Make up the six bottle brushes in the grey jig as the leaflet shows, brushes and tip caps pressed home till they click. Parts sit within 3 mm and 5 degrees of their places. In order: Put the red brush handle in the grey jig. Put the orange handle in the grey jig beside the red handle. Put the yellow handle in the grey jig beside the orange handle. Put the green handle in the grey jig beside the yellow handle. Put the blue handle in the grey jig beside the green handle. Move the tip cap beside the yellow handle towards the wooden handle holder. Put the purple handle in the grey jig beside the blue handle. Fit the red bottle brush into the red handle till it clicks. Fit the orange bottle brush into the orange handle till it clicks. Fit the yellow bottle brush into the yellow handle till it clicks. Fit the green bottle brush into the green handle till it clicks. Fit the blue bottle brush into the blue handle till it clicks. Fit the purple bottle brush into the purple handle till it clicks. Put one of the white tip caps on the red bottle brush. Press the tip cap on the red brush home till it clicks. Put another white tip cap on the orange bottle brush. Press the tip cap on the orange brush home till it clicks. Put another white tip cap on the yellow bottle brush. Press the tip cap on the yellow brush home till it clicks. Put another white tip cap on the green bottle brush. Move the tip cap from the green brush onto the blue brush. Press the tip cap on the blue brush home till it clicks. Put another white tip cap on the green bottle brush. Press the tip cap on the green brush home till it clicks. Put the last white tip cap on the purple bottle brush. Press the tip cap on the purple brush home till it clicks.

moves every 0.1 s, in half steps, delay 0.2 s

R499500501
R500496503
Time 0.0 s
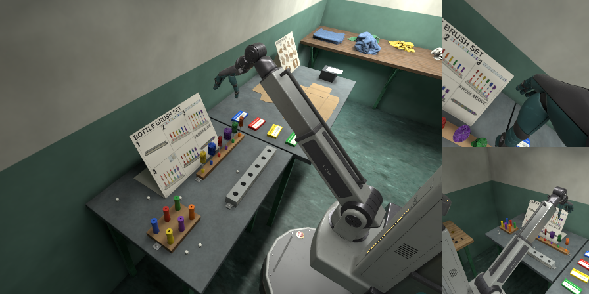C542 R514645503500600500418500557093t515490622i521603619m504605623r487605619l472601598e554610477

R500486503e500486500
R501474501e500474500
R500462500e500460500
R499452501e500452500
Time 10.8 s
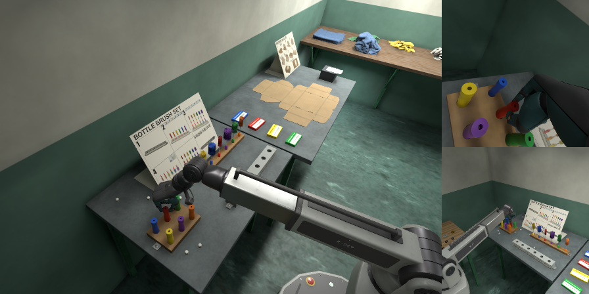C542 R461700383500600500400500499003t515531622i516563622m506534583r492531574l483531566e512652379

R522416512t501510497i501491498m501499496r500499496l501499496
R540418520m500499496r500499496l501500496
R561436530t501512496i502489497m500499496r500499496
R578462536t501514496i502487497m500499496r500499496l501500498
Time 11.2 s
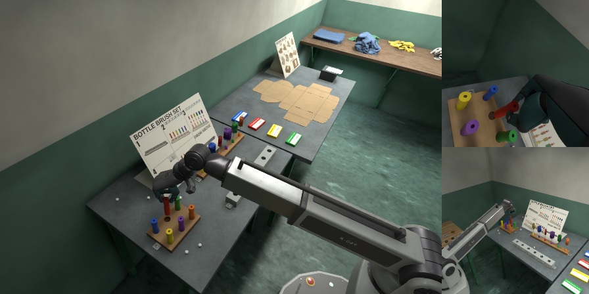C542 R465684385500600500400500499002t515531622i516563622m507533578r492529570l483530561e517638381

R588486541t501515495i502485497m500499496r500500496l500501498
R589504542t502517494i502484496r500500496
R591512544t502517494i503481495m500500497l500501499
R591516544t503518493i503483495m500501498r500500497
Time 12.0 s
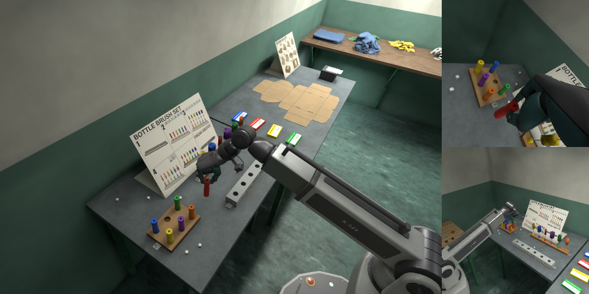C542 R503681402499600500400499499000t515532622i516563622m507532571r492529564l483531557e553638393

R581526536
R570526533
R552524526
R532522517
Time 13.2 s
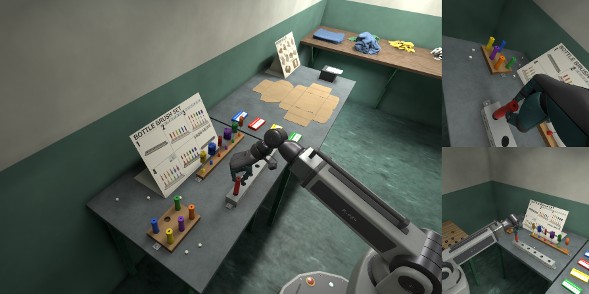C542 R528690413500600500400500499001t516531622i516563622m507532570r492529564l483531557e573646400

hold
hold
hold
R496508504502500496500
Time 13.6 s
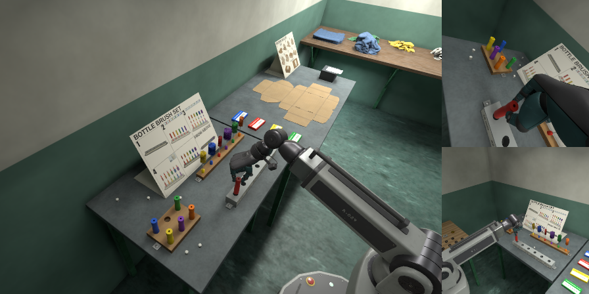C542 R528691412500600500400500499001t516531622i516563622m507532571r492529564l483531557e573646400

R494514505503500494500
R496518504502500496500
R497522503
R499534501
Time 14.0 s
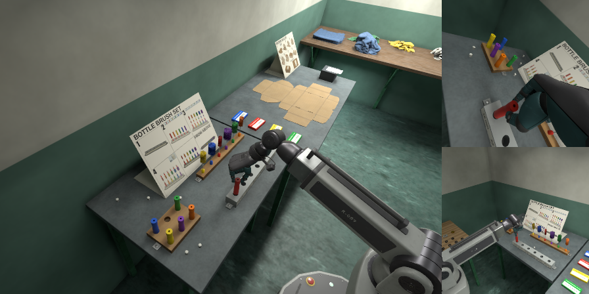C542 R527693413503600501400503499001t516531622i516563622m507532571r492529564l483531557e571647400

R500540500t500509497m500500501r500500499l501500502
R500532500t500510497i501492499l501500501
R499520501t500509497i501493498
R499508501
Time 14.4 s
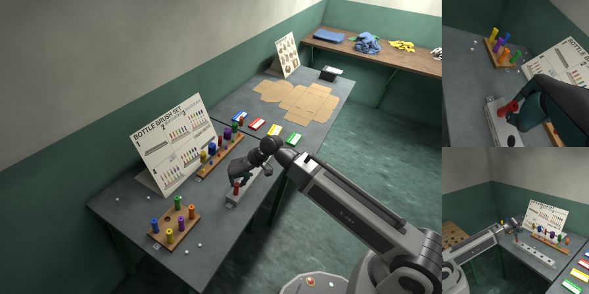C542 R527701413503600501400503499001t515531622i516563622m507532571r492529564l483531557e571653400

hold
hold
Rt500504499i500496500r500500499l500500501
Rt500500501i500499500r499500500l500500501
Rt500499500i500501500r499500500l501500500
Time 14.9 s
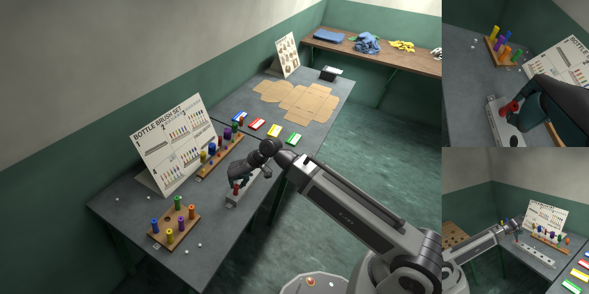C542 R527702413503600501400503499002t515531622i516563622m507532572r492529565l483531557e571654399

Rr500500499l501500500
Rt500500499i500502500r500500499
Rt501499499
Rt500495500i499505501m500500501r500500501l500500501
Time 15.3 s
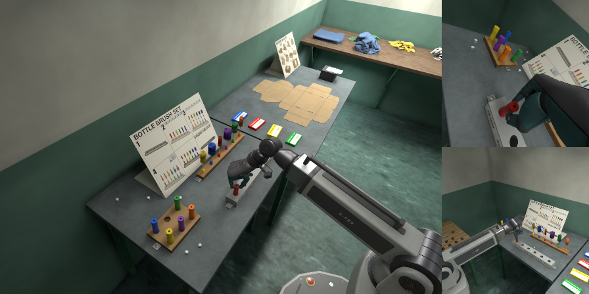C542 R527702413503600501400503499004t515529622i516564623m507532572r492529565l483531557e571654399

Rt500493500i499508501m500500506r500500505l500500502
Rm500500507r500499506l500500509
Rm499502510r499502509l500500506
Rr499501505l500501506
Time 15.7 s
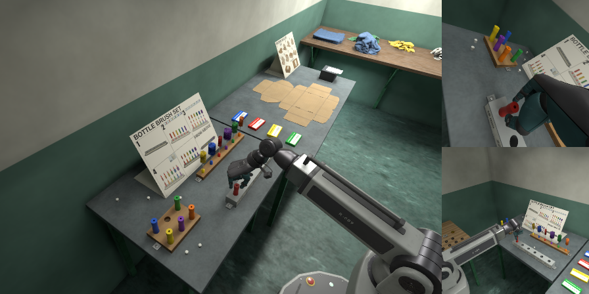C542 R527702413503600501400503499013t515523622i515571623m507532576r492529569l483531560e571654399

Rr500501503
Rm500501503r500501504l500501506
Rm500501503r500501503l500501502
Rm500501503l500501502
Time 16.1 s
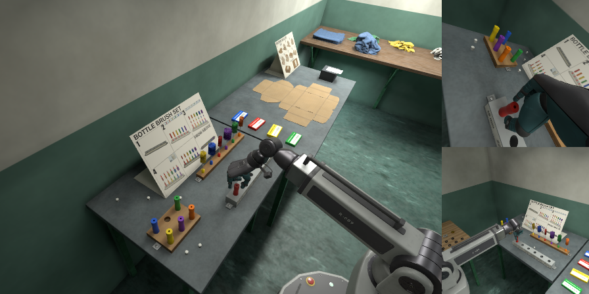C542 R527702413503600501400503499016t515522622i515573623m506534583r492530575l482532566e571654399

Rm500501502r500501501l500501502
Rm500501502l500500503
Rm500501501
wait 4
R500488503
R500466503
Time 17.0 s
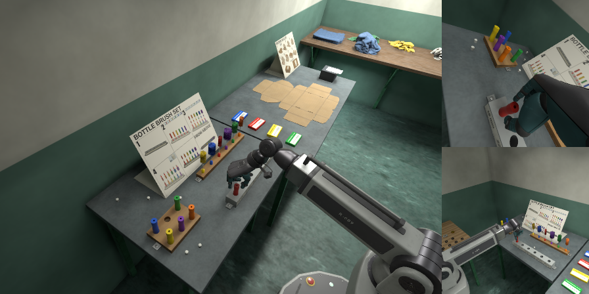C542 R527702413503600501400503499017t515522622i515573623m506536587r492532578l482532570e571654399

R489446494
R467432479500502500500
R443434466500504500500
R425446455499506501500
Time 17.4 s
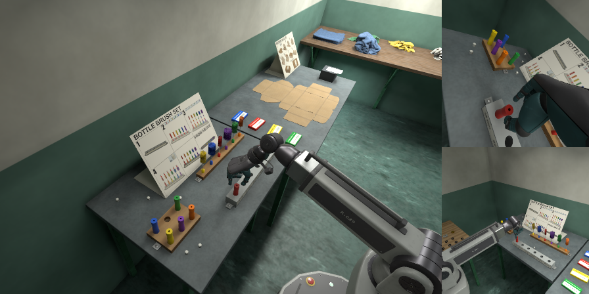C542 R525693412503600502400503499017t515522622i515573623m506536587r492532578l482532570e568645398

R417460449499506501500
R411470446500506503500
R411474446498508504500
R414474446498508504500
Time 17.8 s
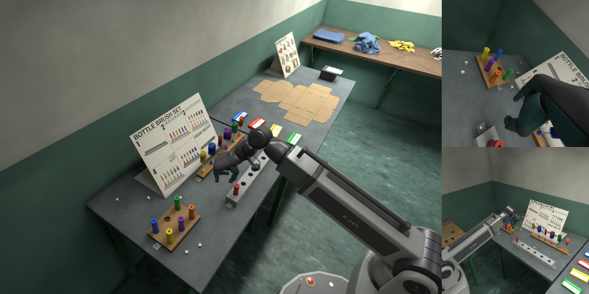C542 R509681401503600501400503503017t515522622i515573623m506536587r492532578l482532570e553637389

R425484452500506503500
R439500461499504501500
R456530473499504501500
R471568484500506503500
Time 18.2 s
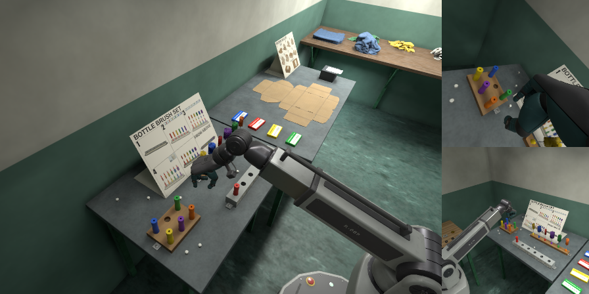C542 R491677390502600501400502509017t515522622i515573623m506536587r492532578l482532570e538634380

R483588491500506503500
R493588496500504503500
R497574500
R501552501499502501500
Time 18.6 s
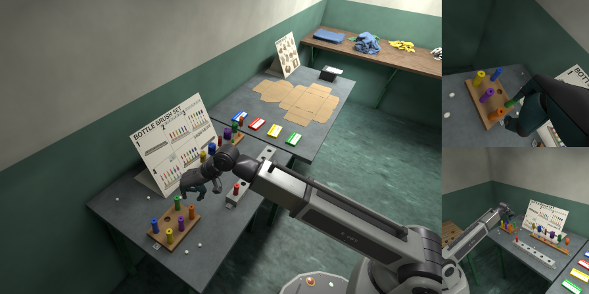C542 R484692386501600500401501513017t515522622i515573623m506536587r492532578l482532570e535649376

R501530501
hold
R500502503
R500500503
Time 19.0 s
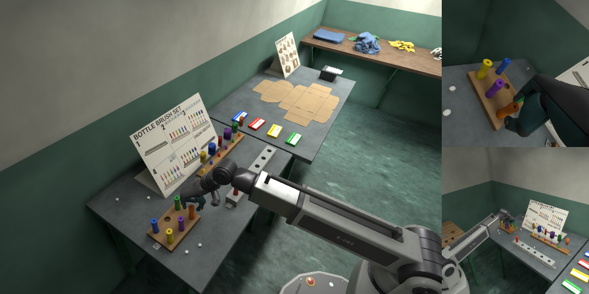C542 R484702386500600500401500514017t515522622i515573623m506536587r492532578l482532570e535655376

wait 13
Rt500503500i500493500
Rt500506500i501490499
R501498501
Rt500505500
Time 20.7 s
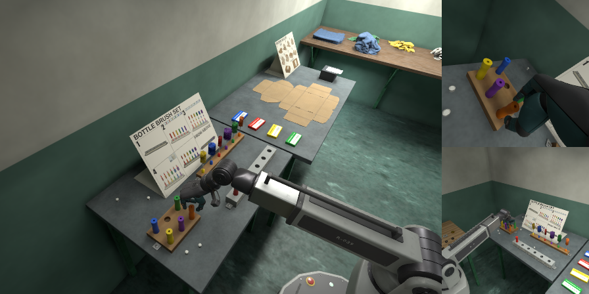C542 R484702386500600500401500514012t515524622i515567623m506536587r492532578l482532570e535655376

Rt500505500
Rt500505500
Rt501503499i500501500
Rt501507497i501495499m500499497r500499497l500500498
